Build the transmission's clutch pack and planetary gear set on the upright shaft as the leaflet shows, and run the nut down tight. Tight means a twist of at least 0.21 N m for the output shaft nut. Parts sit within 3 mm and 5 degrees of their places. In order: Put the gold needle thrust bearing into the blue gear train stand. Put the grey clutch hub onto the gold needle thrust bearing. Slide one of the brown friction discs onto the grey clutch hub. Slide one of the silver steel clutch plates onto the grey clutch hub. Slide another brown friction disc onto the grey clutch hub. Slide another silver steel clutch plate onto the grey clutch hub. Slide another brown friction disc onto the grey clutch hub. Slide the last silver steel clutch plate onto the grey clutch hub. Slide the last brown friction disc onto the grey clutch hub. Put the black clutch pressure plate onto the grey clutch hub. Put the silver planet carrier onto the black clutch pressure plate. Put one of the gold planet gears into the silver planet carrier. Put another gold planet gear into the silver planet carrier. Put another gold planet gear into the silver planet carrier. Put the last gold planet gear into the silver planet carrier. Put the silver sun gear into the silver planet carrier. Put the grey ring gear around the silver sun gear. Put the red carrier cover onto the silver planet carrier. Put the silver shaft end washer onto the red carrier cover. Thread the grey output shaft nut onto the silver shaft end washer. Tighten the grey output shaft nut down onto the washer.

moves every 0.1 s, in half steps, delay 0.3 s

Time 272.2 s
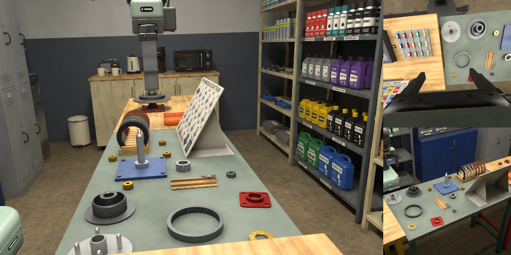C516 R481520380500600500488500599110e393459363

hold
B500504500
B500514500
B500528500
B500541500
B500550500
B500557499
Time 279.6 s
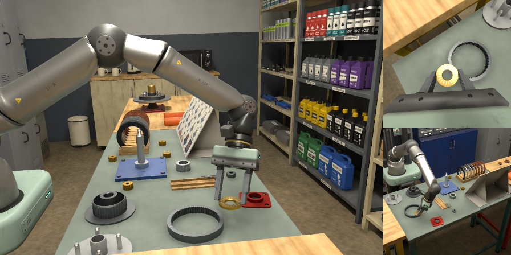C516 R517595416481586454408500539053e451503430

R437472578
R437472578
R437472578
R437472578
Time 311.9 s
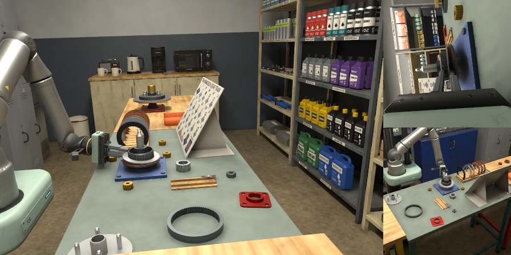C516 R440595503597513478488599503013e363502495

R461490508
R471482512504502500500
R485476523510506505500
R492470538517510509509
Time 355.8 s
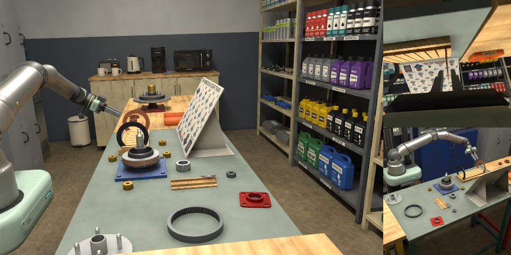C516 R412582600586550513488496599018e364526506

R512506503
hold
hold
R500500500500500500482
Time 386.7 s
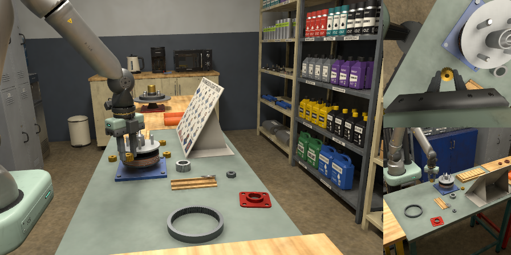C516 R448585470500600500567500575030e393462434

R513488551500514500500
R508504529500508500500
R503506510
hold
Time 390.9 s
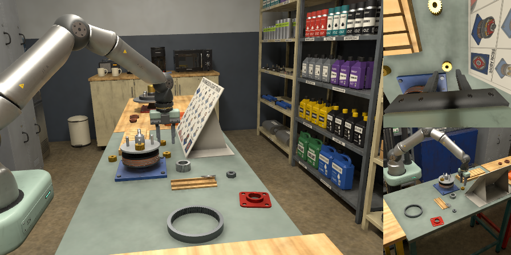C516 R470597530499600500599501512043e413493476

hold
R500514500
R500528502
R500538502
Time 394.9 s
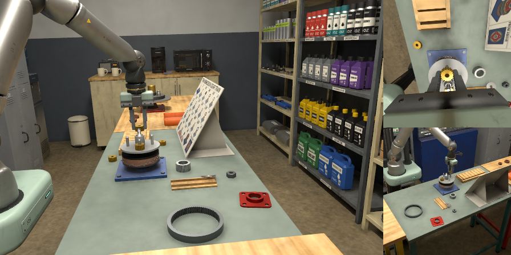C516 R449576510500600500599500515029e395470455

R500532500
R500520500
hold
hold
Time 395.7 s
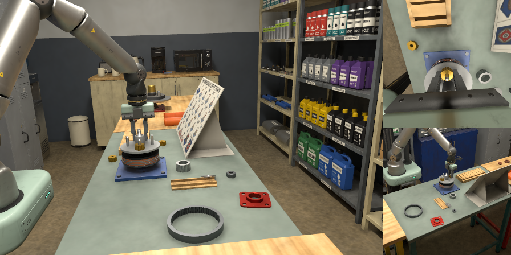C516 R450586510500600500599500515034e398473459

R500460500
R496454500500498500500
R490462503500496500503
R473484512500488500500
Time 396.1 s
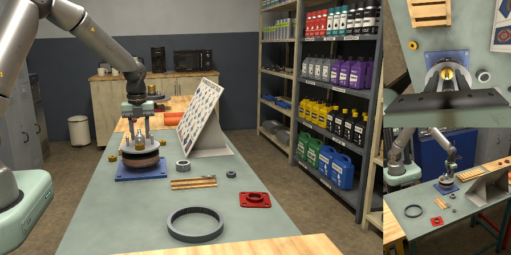C516 R450583510500600500599500515040e397473459

R453508521500478500500
R436524528500470500500
R430532532500466500500
R426540534500466500500
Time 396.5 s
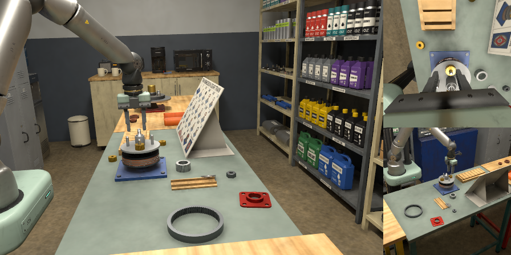C516 R445577512500600500598500521043e394470455

R426548534500466500500
R430558530500468500500
R442564527500472500500
R463560516500482500500
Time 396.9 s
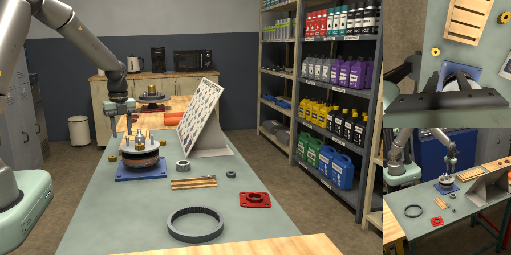C516 R430585519500600500589499545043e391470458

R484546507
R494524502
hold
hold
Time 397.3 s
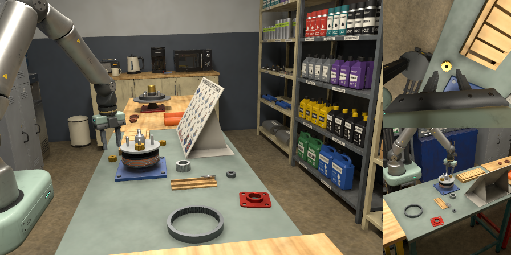C516 R419598524501600500580499560043e390475466

hold
R502514500
R502528502500498502500
R500538502
R500536500
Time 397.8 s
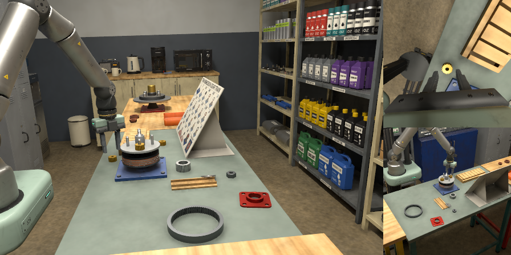C516 R419600524501600500580499560043e390476468

R500524500
R502512500
R500504500
hold
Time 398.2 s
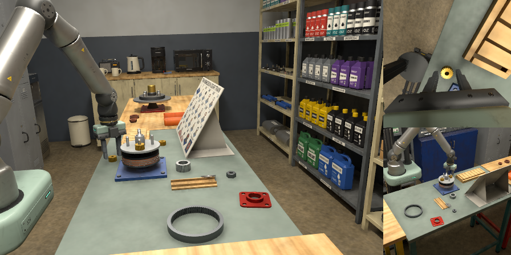C516 R419607524500600500580500560043e393479472

R500500500500500500460
R500500500500500500460
R500500500500500500470
hold
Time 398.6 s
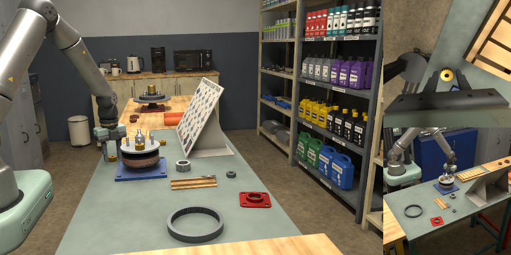C516 R419609524500600500580500560043e393480472

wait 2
R502478498
R504454496500498500500
R513430487500490500500
R522418473500482500500
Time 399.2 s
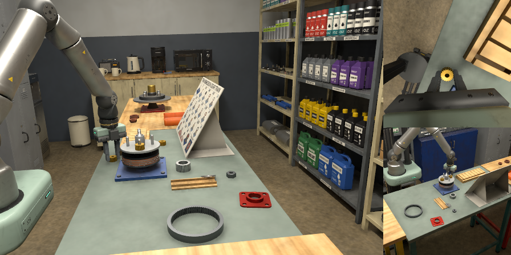C516 R419609524500600500580500560030e393480472

R532416460500476500500
R539422452500470500500
R543430450498466500500
R545436449498466500500
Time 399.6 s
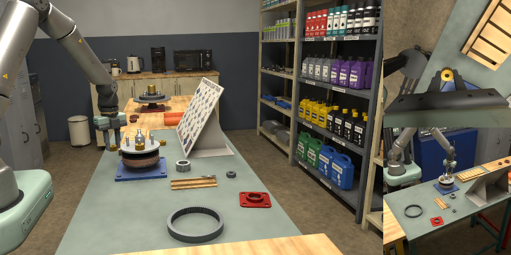C516 R422595521500600501575500566030e391473463

R545442447500466500500
R545450447500466500500
R539466454500470500500
R532486464498474500500
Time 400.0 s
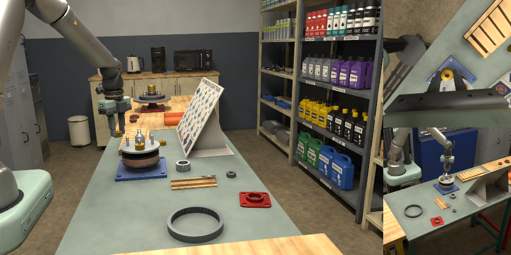C516 R431579510500600500557500582030e391466449

R522510475498484500500
R511524489500492500500
R504520496
hold
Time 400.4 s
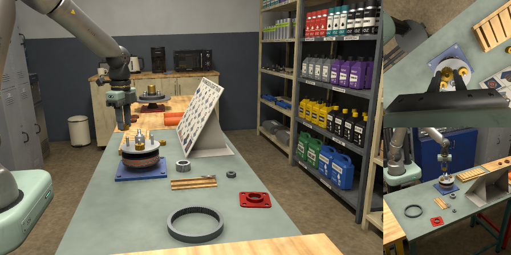C516 R439571500500600500536500593030e391464441

R500500500
hold
hold
hold
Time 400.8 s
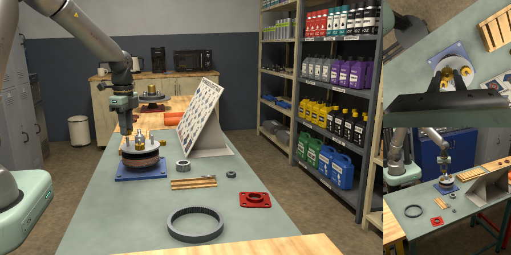C516 R441575498500600500533500594030e393464442

hold
R500500502
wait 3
R500510500
R500522500
R500534500
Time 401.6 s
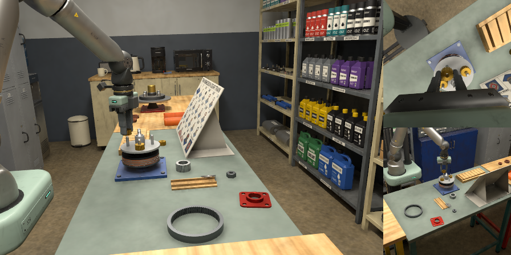C516 R441575499500600500533500594030e393464442

R500542500
R500538500
R500526500
hold
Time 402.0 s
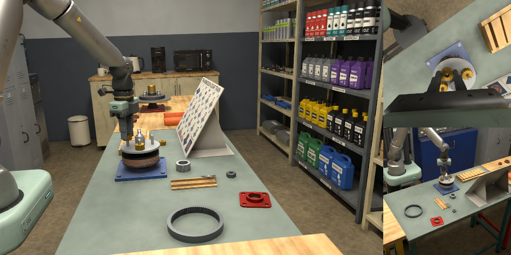C516 R441581499500600500533500594030e394465444

hold
R500500500
hold
R500500500500500500511
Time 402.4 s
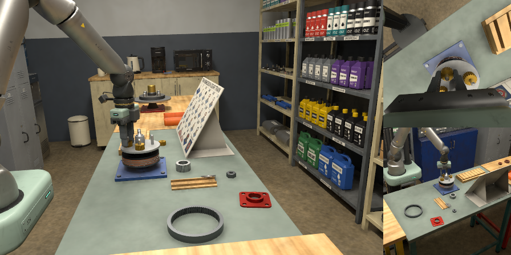C516 R441585499500600500533500594030e397467447

hold
hold
hold
R500498500
R500480500
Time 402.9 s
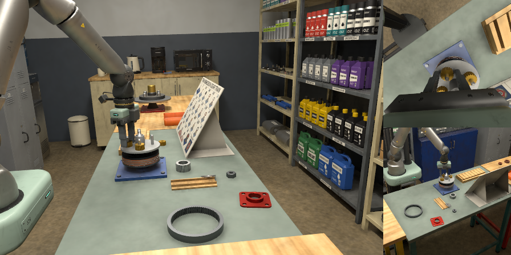C516 R441586499500600500533500594041e397467447

R500458500
R502442504500498500500
R505440516500496498503
R511460543500488498500
R520484567500480496500
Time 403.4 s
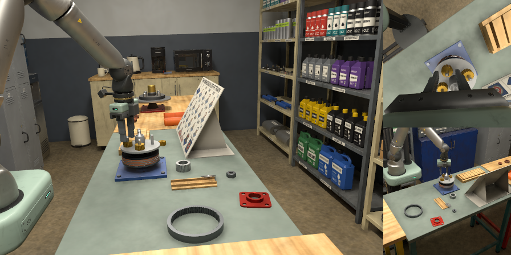C516 R441579499500600500533500595041e395466445

R527508584498476494500
R529520590500474494500
R529530592500472494500
R529536592500472494500
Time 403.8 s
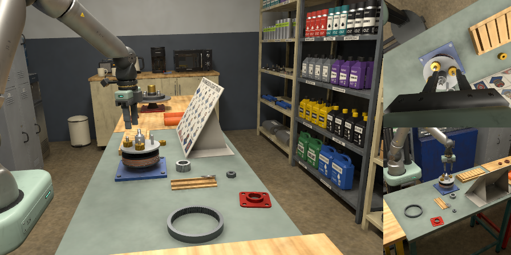C516 R444572510502600501522499598044e395466446

R527538592502474494500
R529540590502474494500
R529540590500474494500
R527540590500474492500
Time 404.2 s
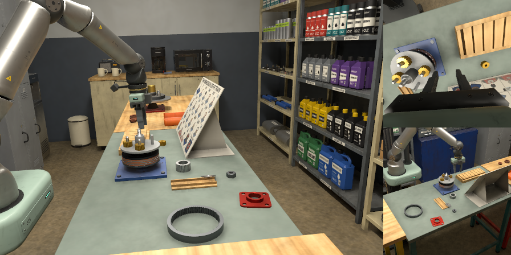C516 R450579530506600501501499600044e403476460

R527542590502474492500
R527540588502474494500
R527542584500474494500
R524540576500478494500
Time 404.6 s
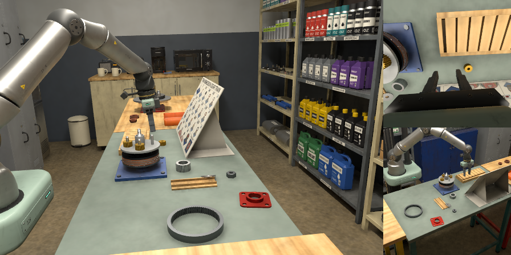C516 R457588549510599503482499598044e410490474

R515534551502486496500
R510526527502492498500
R505512510502496498500
R502506504
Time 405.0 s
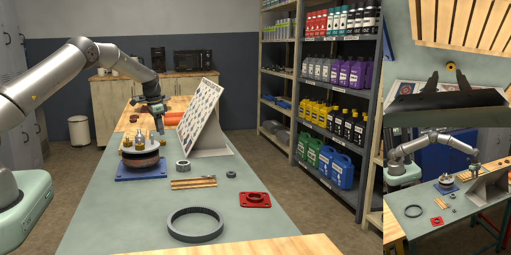C516 R462596566513599504465500594044e414508487

hold
hold
R500514500
R500528500
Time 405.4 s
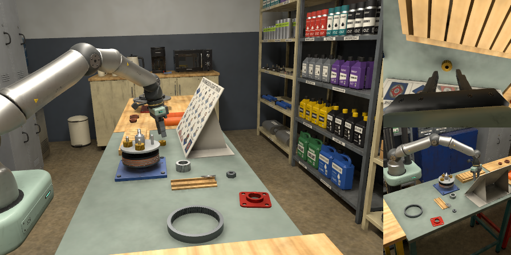C516 R463599569514599506463500593044e415513489

R500540500
R500540500
R500528500
R500512500
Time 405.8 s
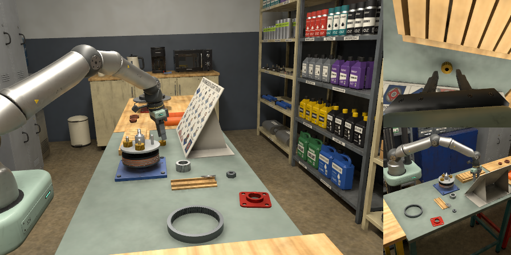C516 R463603569514599506463500593044e416514489

hold
hold
R500500500500500500460
R500500500500500500460
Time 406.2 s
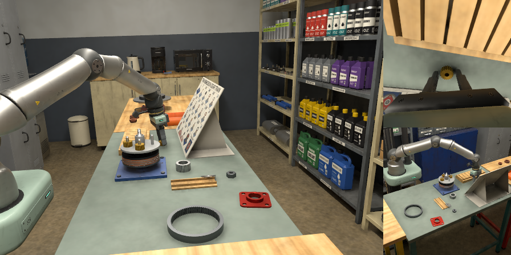C516 R463608569514599506463500593044e416517491

R500500500500500500461
hold
hold
hold
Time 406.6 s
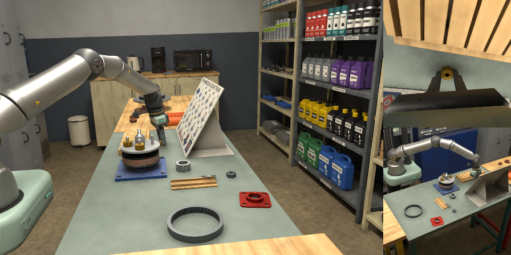C516 R463608569514599506463500593029e416517491

R500480498
R500454496
R499428484
R500418470
R501418450
R500428432
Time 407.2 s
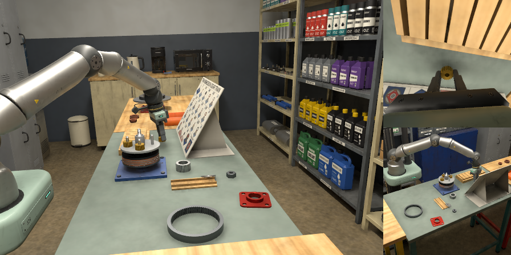C516 R463602568514599506463500593029e416514489

R499442418
R499454410
R500466406
R498474404
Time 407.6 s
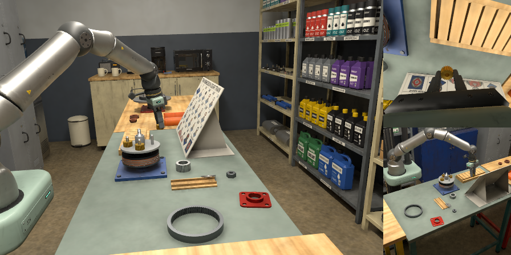C516 R463585556514599506463500593029e413498480

R498478402
R500480400
R500480400498498502500
R500482402
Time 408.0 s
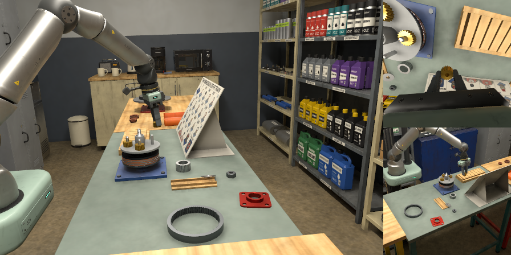C516 R462578535514599506463500593029e410482465

R500486406
R499490416500500500500
R499500442
R500508468
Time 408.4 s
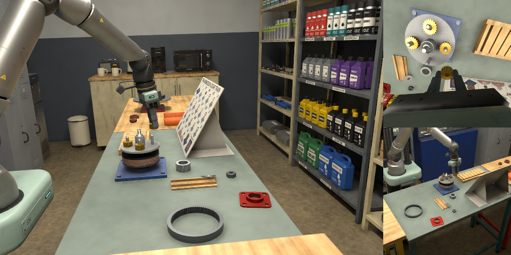C516 R462574513514599506462500592029e405472450

R501508488
hold
hold
hold
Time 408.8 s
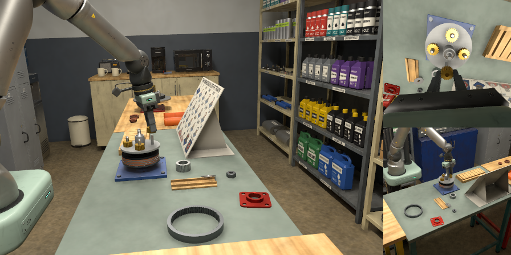C516 R462574502514599506462500592029e402467443

R500510502
R500524502
R500536502
R502542500
R500538500
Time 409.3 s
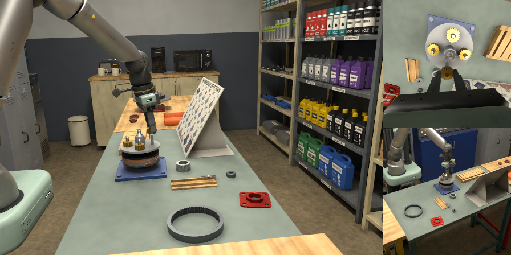C516 R462575502514599506462500592029e403468443

R500526500
R500512500
hold
hold
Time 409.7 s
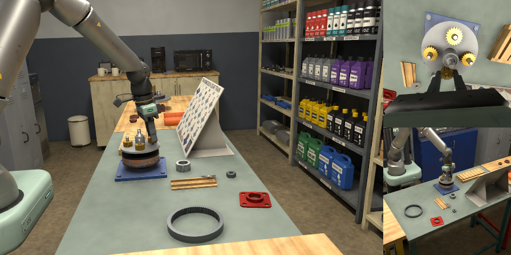C516 R462584502513599506462500592029e406470446

R500502500500500500511
hold
R500502500
hold
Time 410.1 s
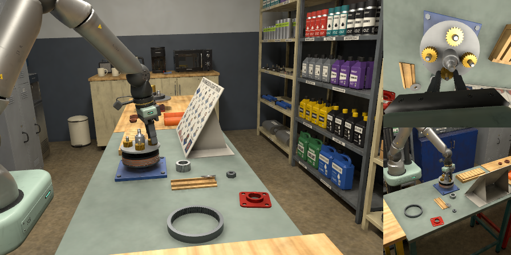C516 R462585502514599506462500592029e406470447

R500488500
R500468500
R502456500
R504458500
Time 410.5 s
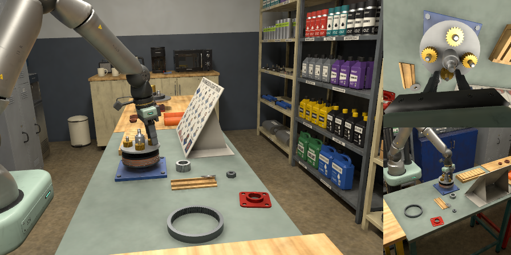C516 R462585502514599506462500592040e406471447

R518480497498494504523
R541508492496488506500
R561536490495484510500
R571554486493480510500
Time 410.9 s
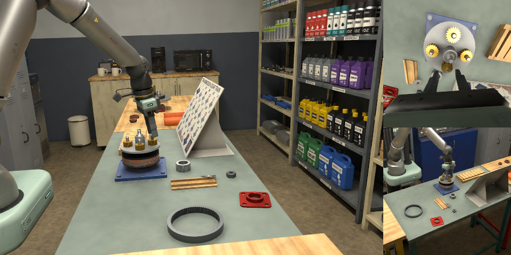C516 R463578502514599506462500592040e404468444

R575562484493478510500
R573562486493480510500
R559556489496484508500
R536546494498490506500
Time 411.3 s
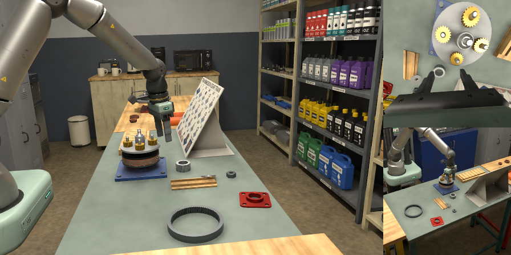C516 R474584500507600503451501587063e415475446

R516528497500494502500
R506512498500498500500
hold
hold
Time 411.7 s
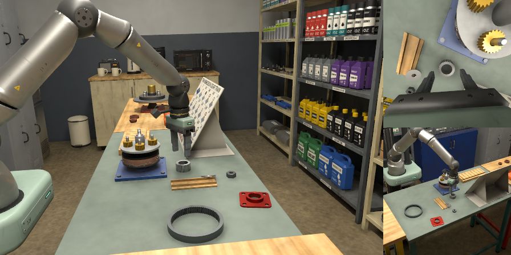C516 R487596497500600500441500580063e429486449

hold
R500514502
R500528504
R500538504
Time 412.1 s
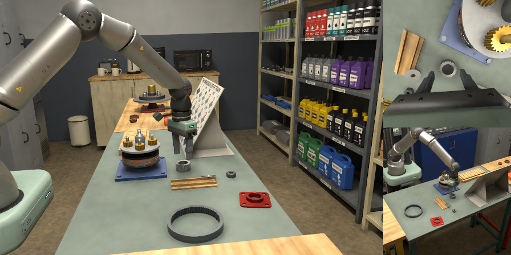C516 R488597497500600500440500580063e430487449

R498538502
R500528500
R500514500
hold
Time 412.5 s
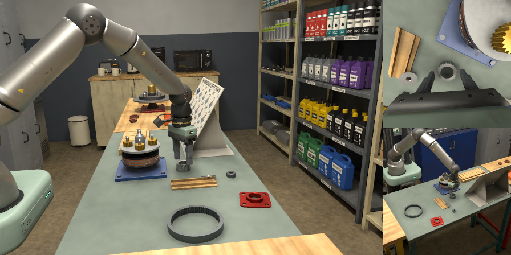C516 R487604498500600500440500580063e432490451

hold
R500500500500500500460
R500500500500500500460
R500500500500500500460
